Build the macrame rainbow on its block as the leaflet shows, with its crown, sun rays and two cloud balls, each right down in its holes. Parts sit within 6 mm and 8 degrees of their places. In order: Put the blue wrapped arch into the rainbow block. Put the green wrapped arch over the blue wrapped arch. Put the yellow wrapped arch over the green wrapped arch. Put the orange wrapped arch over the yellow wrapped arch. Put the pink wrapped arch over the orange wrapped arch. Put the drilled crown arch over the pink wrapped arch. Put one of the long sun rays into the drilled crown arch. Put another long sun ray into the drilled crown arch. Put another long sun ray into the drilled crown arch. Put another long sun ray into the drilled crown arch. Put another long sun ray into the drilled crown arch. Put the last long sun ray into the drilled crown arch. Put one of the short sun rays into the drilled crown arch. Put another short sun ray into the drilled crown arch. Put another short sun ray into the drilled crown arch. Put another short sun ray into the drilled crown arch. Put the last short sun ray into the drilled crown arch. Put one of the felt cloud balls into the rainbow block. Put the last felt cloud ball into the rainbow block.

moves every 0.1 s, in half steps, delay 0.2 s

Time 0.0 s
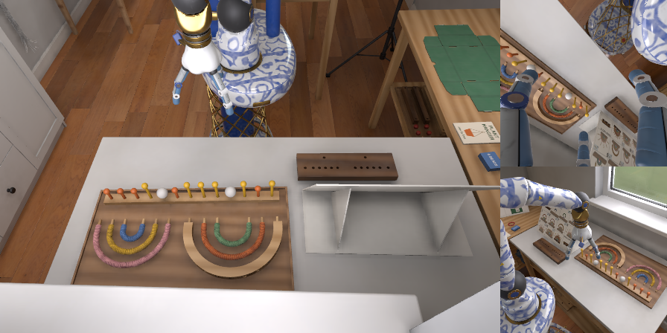C554 R468641411500600501598500521142t500418647i571541647m429541647e482549485

hold
R500494500
R500480500e500482500
R500464500e500464500
R500452500e500454500
R500448500e501456502
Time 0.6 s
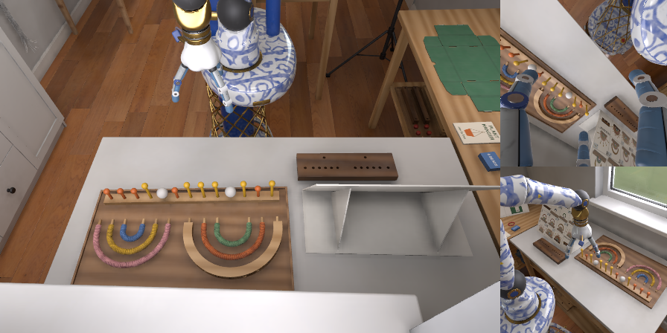C554 R468638411500600501598500521142t500418647i571541647m429541647e482548485

R500452500e501458502
R500462500e499458498
R500478500e498464494
hold
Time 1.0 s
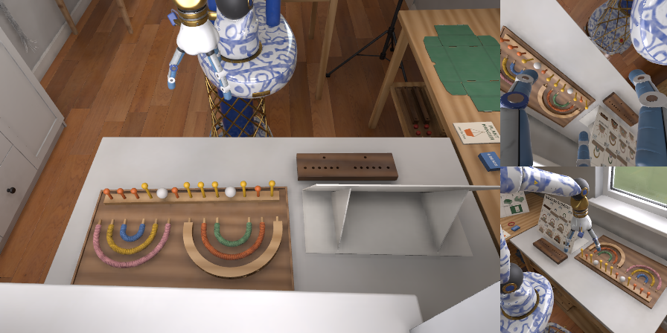C554 R468627411500600501598500521142t500418647i571541647m429541647e482536486

hold
hold
hold
hold
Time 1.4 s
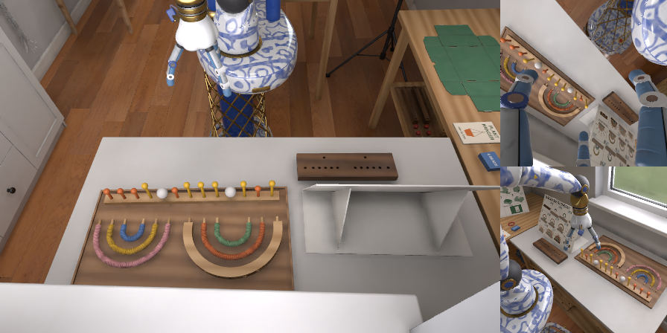C554 R468626411500600501598500521142t500418647i571541647m429541647e482534485

B503496495
B509486482
B517472466
B523460452
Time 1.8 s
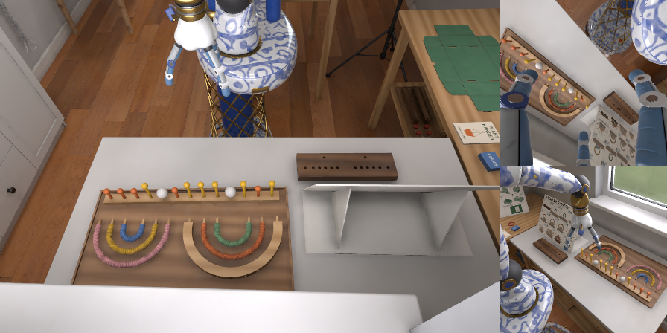C554 R467626410500600501598500520142t500418647i571541647m429541647e482534485

B527454444
B527454442
B524458448
B519467459
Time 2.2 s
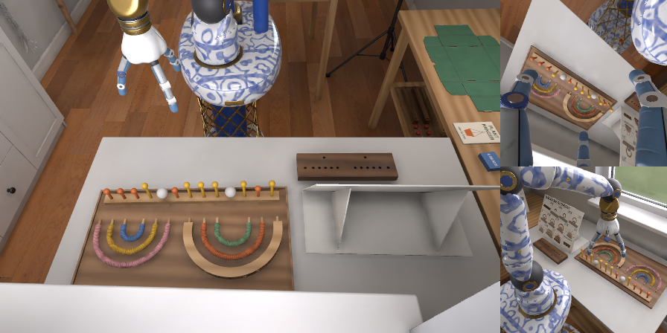C554 R437626400500600501600500506142t500418647i571541647m429541647e465534473

B513480475
hold
hold
hold
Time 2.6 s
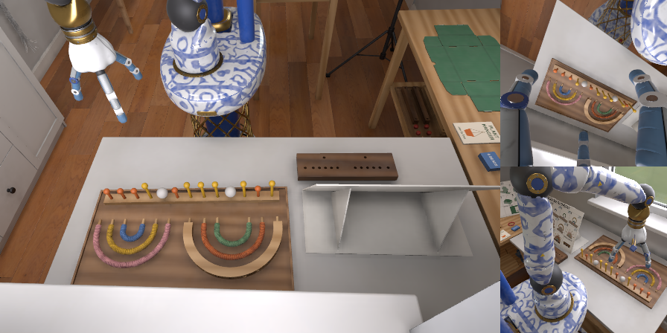C554 R416626395501600501600499495142t500418647i571541647m429541647e449534464

hold
hold
hold
hold
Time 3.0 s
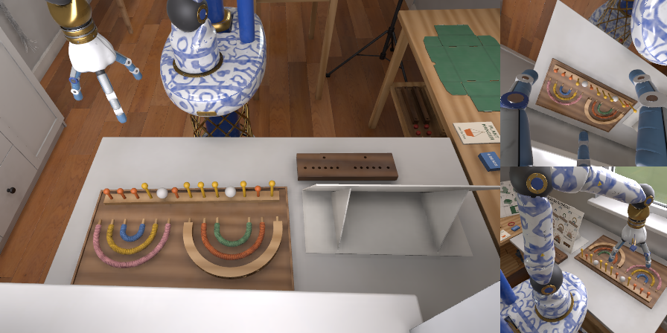C554 R416626395500600501600500495142t500418647i571541647m429541647e449534464

hold
R500506494500504500500t500505500i496498500m504498500
R499514487500510500500t500511500i491495500m509495500
R497526476500518500500t500511500i490494500m510494500
R495534464501526502500t500509500i491495500m509495500
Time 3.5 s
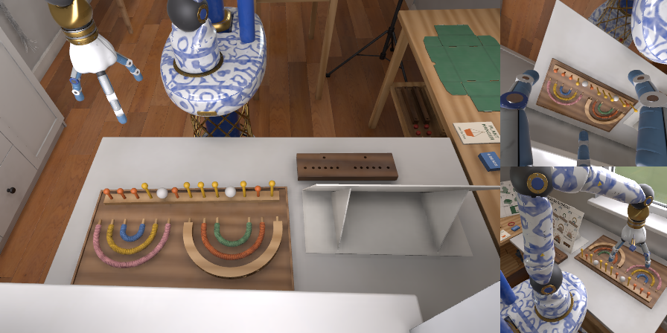C554 R417627395500600501600500493141t500422647i568539647m432539647e449534464

R495540454501532502500t500507500i491495500m509495500
R494546447500536500500t500505500i491495500m509495500
R495546443498538501500t500505500i491495500m509495500
R495544443500538503500t500506500i491495500m509495500
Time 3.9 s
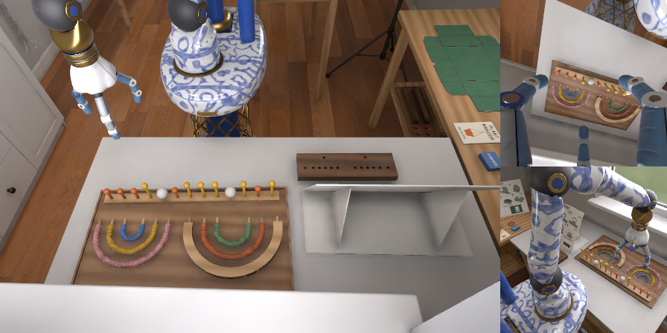C554 R416634387500600502596501474113t500434647i556532647m445532647e444536455

R497544442500538503500t500507500i491494500m509494500
R494544439498538501500t500508500i491494500m509494500
R494544439498538501500t500508500i490494500m510494500
R494544441500538500500t500508500i490494500m510494500
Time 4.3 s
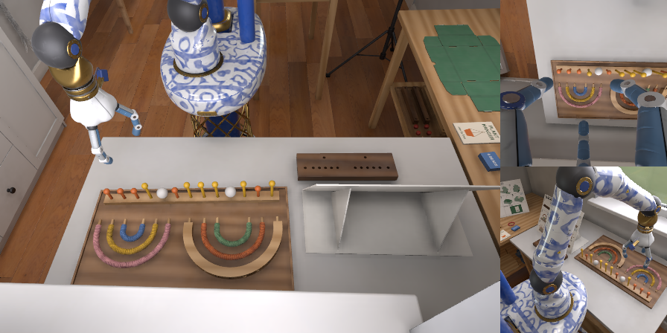C554 R415644374499600503585502448091t500442647i545526647m455526647e439541441

R495544443498538501500t500508500i489494500m511494500
R494546444498538501500t500509500i489494500m511494500
R495548446500538503500t500512499i489494499m511494499
R497550447500538503500t500512499i489494499m512494499
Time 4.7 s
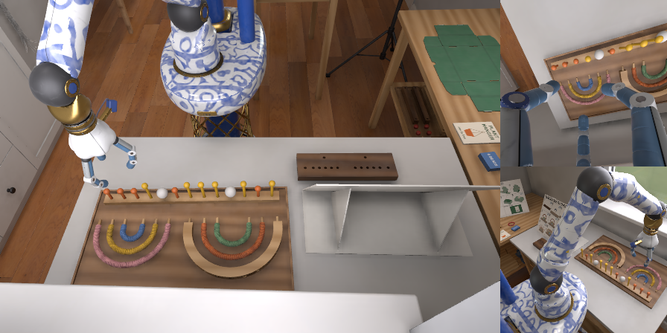C554 R414654362500600504567503426066t500452647i532519647m468519647e436548428

R495554451498538501500t500512500i489494500m511494500
R496558456498538501500t500512500i496498500m504497500
R496562461498538501500t500511500i496497500m504497500
R498564464498538501500t500509500i499499500m501499500
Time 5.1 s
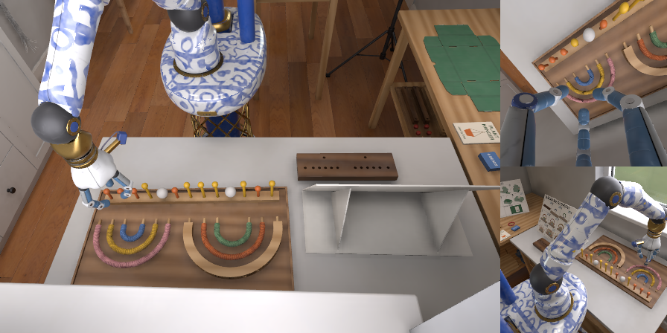C554 R412667350499600505540505409034t500469647i519511647m481511647e435561412

R496566474500538503500t500504498i490494496m510494496
R499568480501536502500t500501500i499499500m501500500
R498564489500534500500t500502499i498499499m502499499
R499556493498530501500t500510497i491495495m509495495
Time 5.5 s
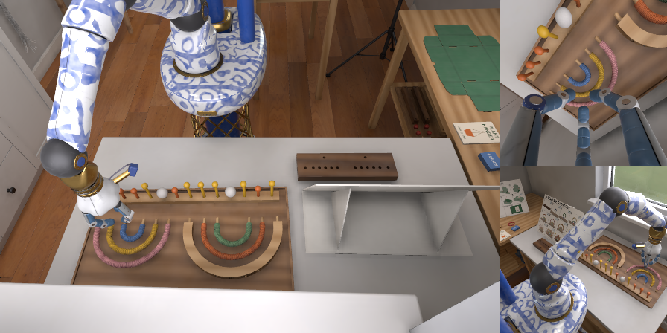C554 R412679345500600506517506402020t500477646i514508645m486508645e435569405

R500544497498518501500t500500501i502501501m498501501
R502530499t500499501i501501501m499501501
R500516503t500498502i506504503m493504503
hold
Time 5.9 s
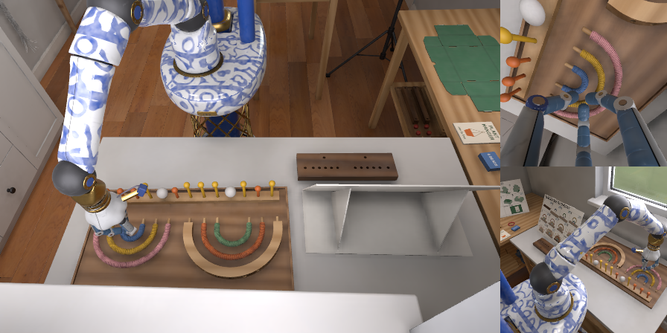C554 R412690343500600507499507400015t500481645i512507644m488507644e435578400

R500500500
hold
hold
hold
R499508498
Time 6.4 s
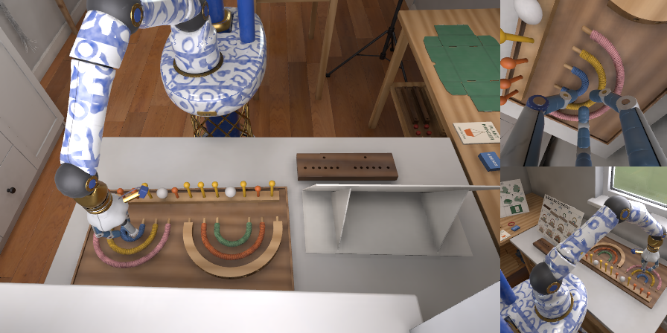C554 R412692343500600506499506400022t500481646i516509646m483510646e434579399

R496522498
R493540498
R492550497
R495542497
R499530498
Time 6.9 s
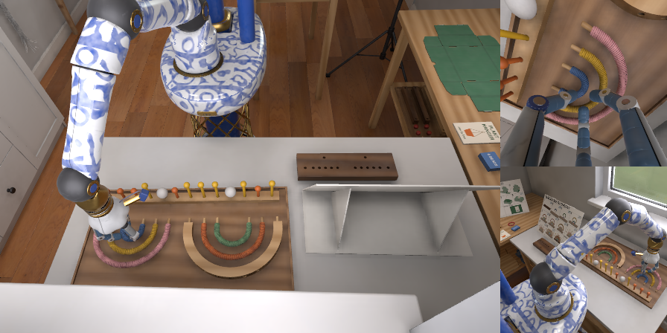C554 R411696343500600506500506400022t500481646i516510646m483510646e434582398

R500514500
hold
hold
hold
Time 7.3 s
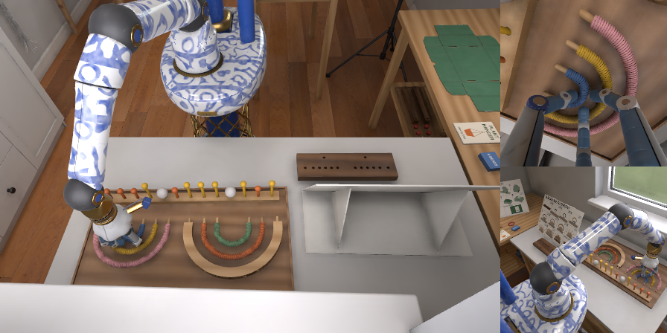C554 R410703342500600506500506400022t500481646i516510646m483510646e433587396

hold
R500500500
R500504500
R500510500500502500500
R498510501
R498508501
R500508500
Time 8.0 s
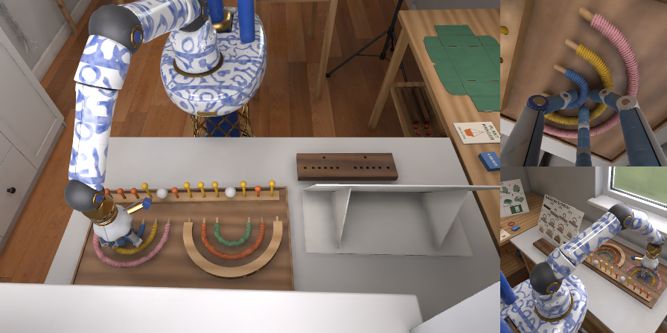C554 R410704342500600506499506400022t500481646i516510646m483510646e432588396

R500500500
Ri501501501
Rm500501501
hold
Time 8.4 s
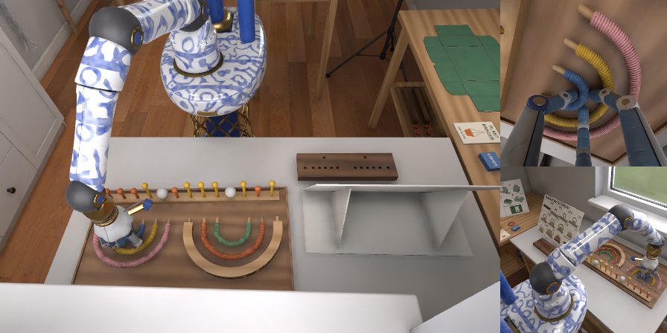C554 R410705343500600506499506400022t500481646i516509646m483509646e432588396

hold
R500500500
Rt500502500i499499500m502499500
Rt500505500i496497500m504497500
R502500499m504497500
Rt500499500i498499500m501500500
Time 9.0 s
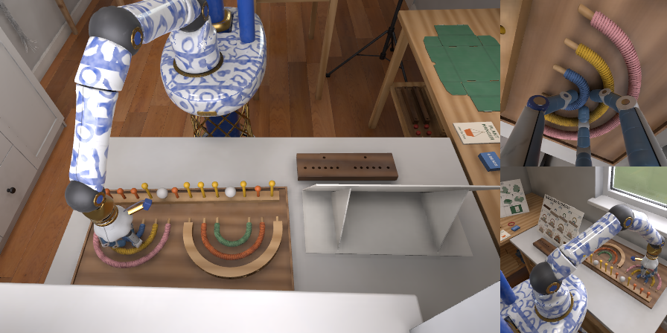C554 R410705343500600506499506400021t500482646i516509647m484509647e432588396

Rt500504498i496497497m505497497
Rt500508496i491495495m510495495
Rt500511495i489493493m512493493
Ri490494494
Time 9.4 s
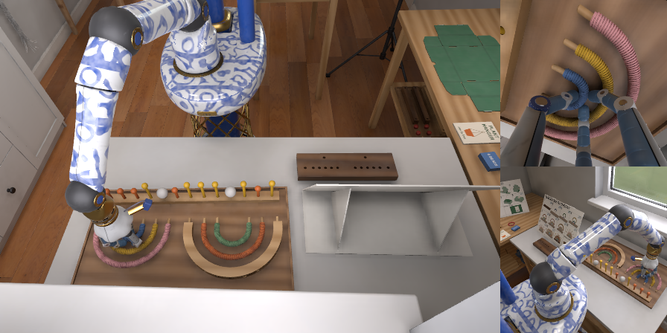C554 R410705342500600506499506400016t500483647i514508646m486508646e432588396

Rt500510495i491493495m508492495
Ri494493496
Rm507492496
hold
R500498500
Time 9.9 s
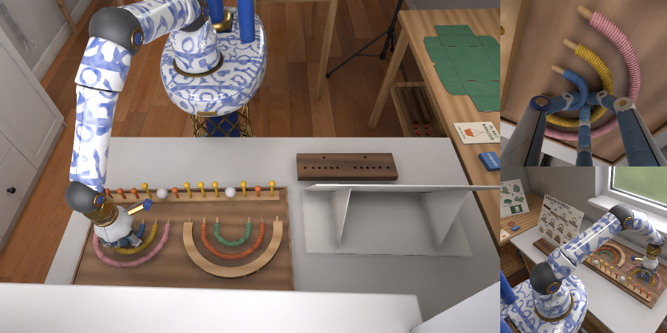C554 R410705342500600506499506400012t500484646i511508645m490508645e432588396

R500488500i494492496m506491495
R501474502
R505452506
R513432512
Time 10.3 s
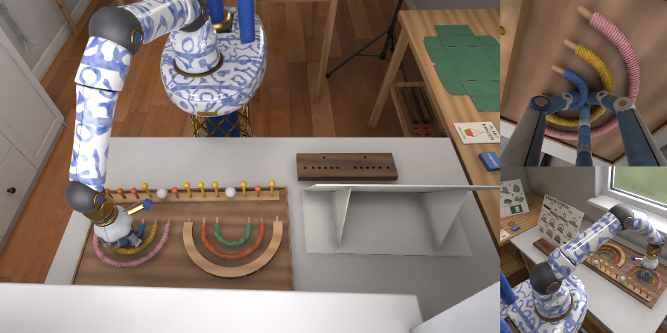C554 R410704342500600506499506400012t500484646i511507645m489508645e432588396

R529416525
R547414536i495493497m505491496
R559418544
R569426549
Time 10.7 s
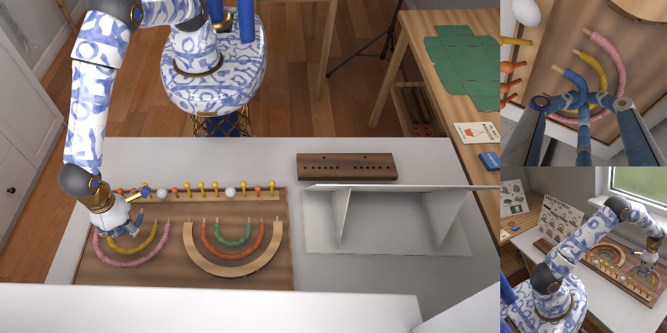C554 R413691345500600506499506400012t500483646i511507645m489507645e435576401

R576434553
R580442555t500511495i496492497
R585448556
R588454556500500500500
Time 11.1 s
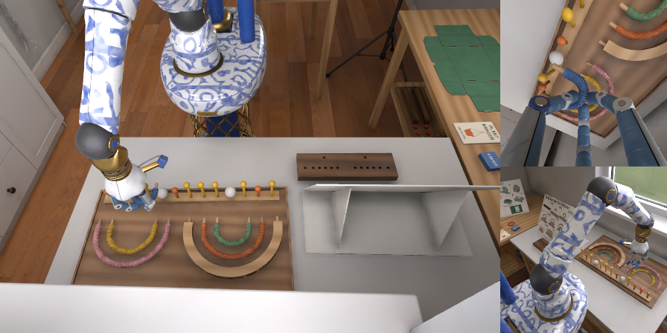C554 R427675355500600505499505400013t500483646i511507645m489507645e444560412

R591460556494502502500
R594466559488506505500
R597472559482508507500t500512495i497492497m504491496
R597476559480506507500
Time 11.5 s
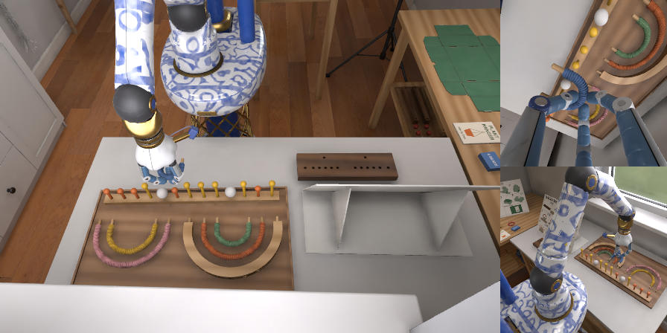C554 R445665366499600503498503400013t500483646i511507645m489507645e453548425

R597482556478504506500
R597486556477504507500
R600490557476504505500
R602494557474504504500
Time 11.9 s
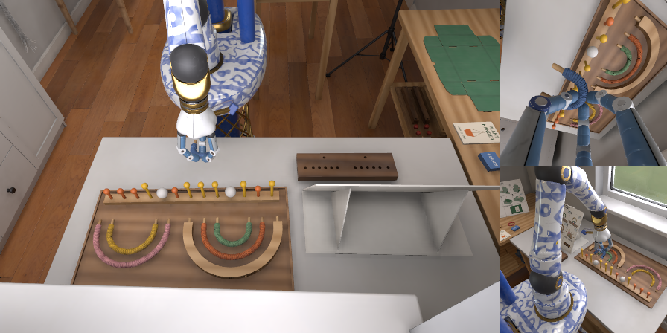C554 R468659380492599486493485401013t500482647i511506645m489506645e463538446

R601498555474502504500
R601502555473500505500
R603506554471500504500
R603510551470500502500
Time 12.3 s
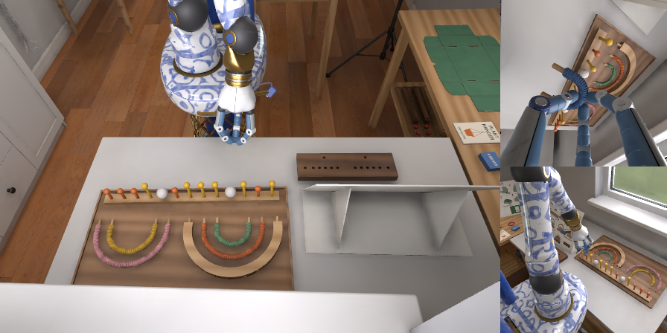C554 R486658389488594469493468405013t500482647i511506645m489506645e468537455

R603514551469498503500
R603516548467496502500
R602520547466496500500
R602524544466496500500
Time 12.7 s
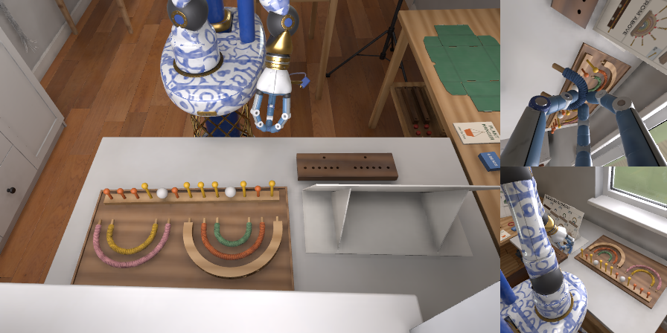C554 R508660399484585449496448415013t500482647i511506645m489506645e481540460

R602528541465494499500e605564554
R601532537462494499500t500513494i498493497m503492497
R600534532462494499500
R597538527463492497500
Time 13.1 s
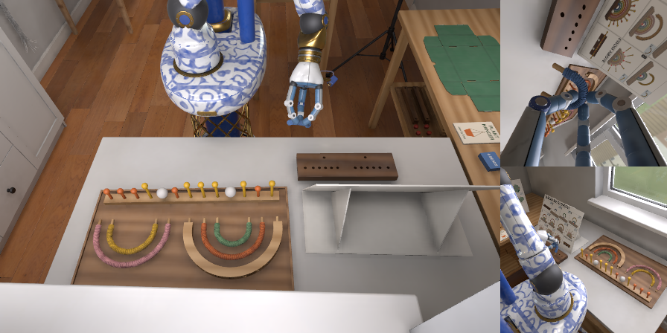C554 R530664408486569429499428431013t500482647i511506645m489506645e502550469

R593544515462492496500
R587548506462492496500
R578550486464492495500
R565550468464492495500
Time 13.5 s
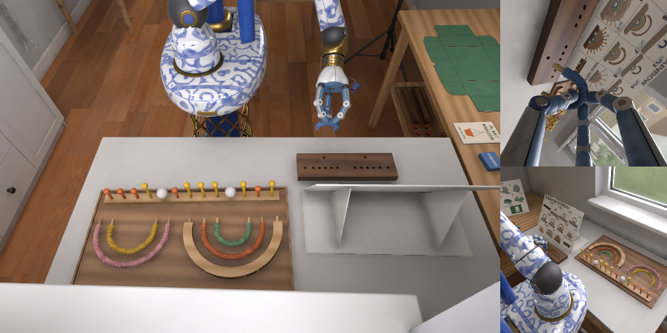C554 R553673413490543410501410456013t500482647i511506645m489506645e526577483

R539544450470492497500
R517536440479492497500
R502522445489496496500
R499514459
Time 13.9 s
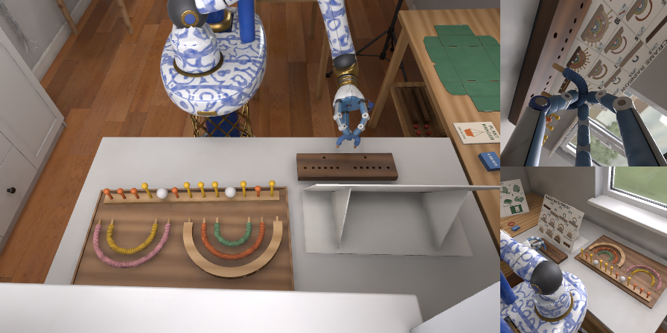C554 R565681407495523403500403477013t500482647i511506645m489506645e533595485

R496506477
hold
hold
hold
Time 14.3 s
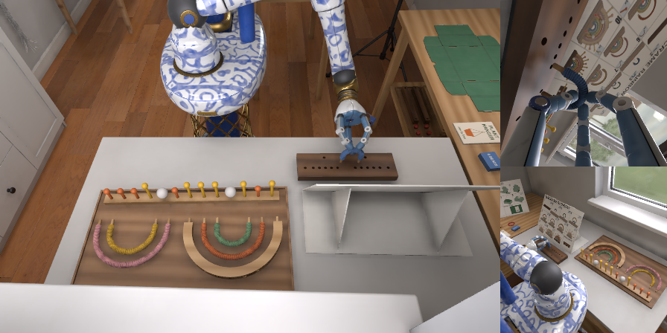C554 R566685399497518402499402482013t500482647i511506645m489506645e535602483

hold
hold
R493502492496500501500
R490504485493500501500
R490504485494500500500
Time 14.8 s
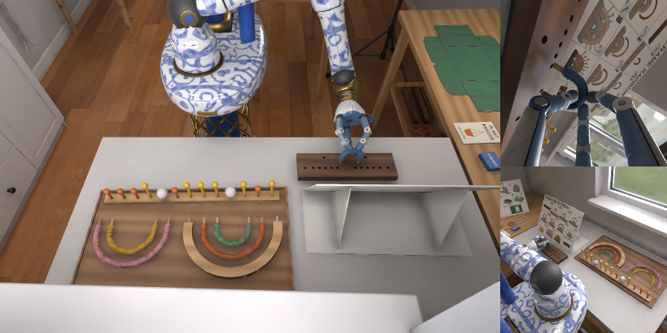C554 R565685399497518402499402482013t500482647i511506645m489506645e535602483

R492502491496498498500
R495502497
hold
hold
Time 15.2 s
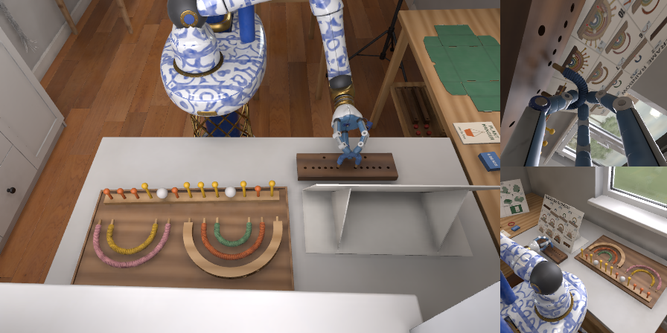C554 R563686396498514401499401486013t500482647i511506645m489506645e535604483

R500500500500502500500
R498502501
R498504501
R498506501
R499508498
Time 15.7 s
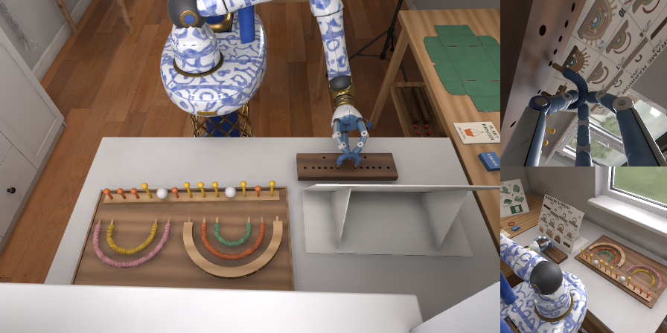C554 R563686396497514401499401486013t500482647i511506645m489506645e536605483

R499508498
R500510500
R500512500
R500510500
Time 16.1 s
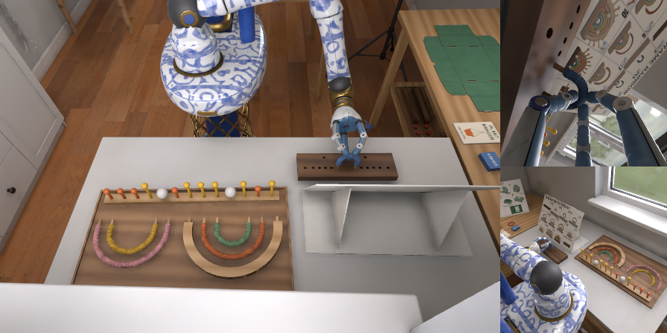C554 R563687396497514401499401486013t500482647i511506645m489506645e536606483

R500506500
hold
hold
R499498498502500499500i497495498m504494497
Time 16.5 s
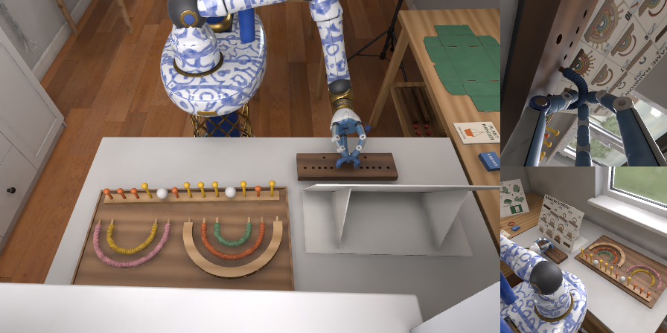C554 R563690396497514401499401486013t500482647i511506645m489506645e536608483

R500498500504500499500t500506497i499497499m502496499
R500498500507500499500t500499500i501500500m499500500
R500498500516500500500i501500500m499500500
R498498501526500499500t500499500i502501500m498501500
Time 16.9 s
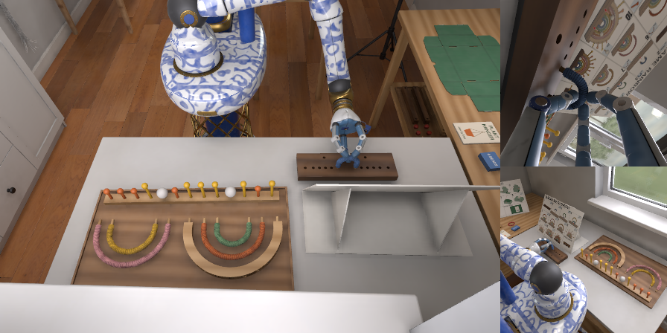C554 R563690396498515401498401485013t500482647i511506645m489506646e536607482

R498498501531500499500
R500498500531500499500
R502500499531500499500
R502502499530500498500i501500500m498501500
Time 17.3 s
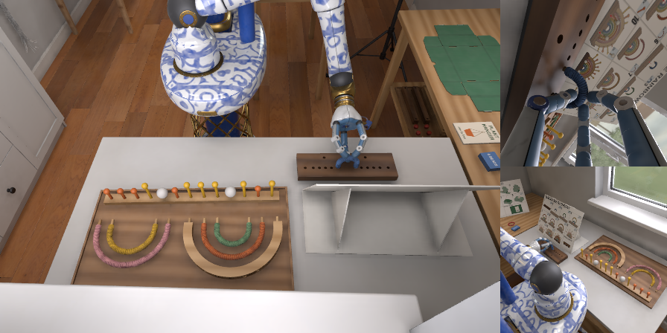C554 R563690397498531405498405469017t500480647i513507645m487507646e535598479

R499502498524500500500i502501500
R499502498517500501500t500501500i502501501m498501501
R500500503510500499500i502501501
R499496508i501501501
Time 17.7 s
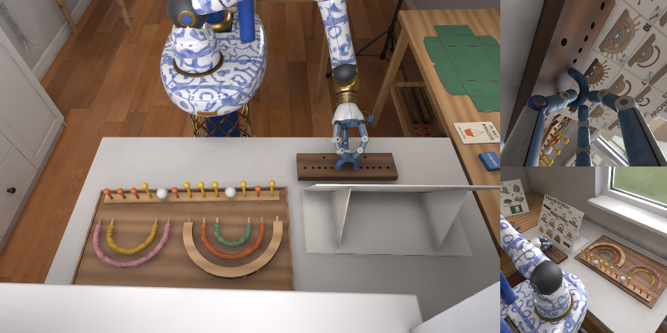C554 R563691397498549413497413451019t500480647i514508645m486508646e532588472

R500492516m499500500
R500484524
R495470534506500500500
R484458540514500501500i501500500
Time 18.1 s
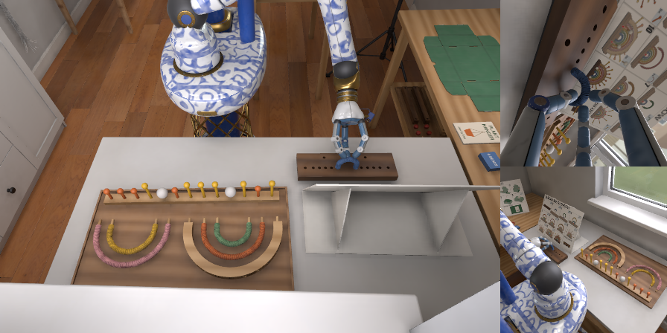C554 R563690398498553415497415447021t500481647i516509646m484509647e531585472

R463442527521500500500
R438434508530500501500
R420434485535500501500
R410442467535500501500
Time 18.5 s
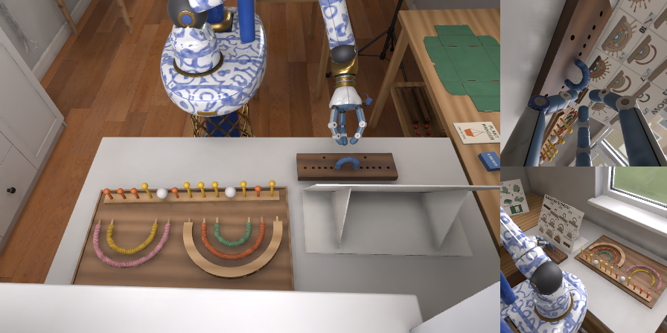C554 R559682406499560420498420440021t500481647i516509646m484509646e524573472

R405452452537500500500
R406460444538500501500
R408470434538500501500
R410478427538500501500
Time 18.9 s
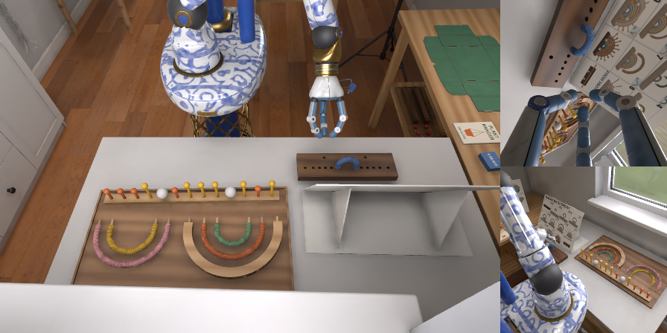C554 R539670400500581441498441419021t500481647i516509646m484509646e499549457

R412486420538500501500
R413494419537500500500
R416502416537500500500
R418510415537500500500
